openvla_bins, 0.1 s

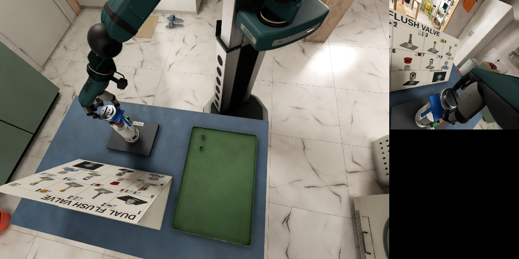R -290 -58 593, 10 46 88, -90 42 -12, 33, tips 10 13 124, 16 77 126, 6 44 65. Base. Camera 1582, -7 -40 -91

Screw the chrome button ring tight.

128 128 128 128 128 128 47 129 128 129 128 128 128 128 129 127 128 128 128
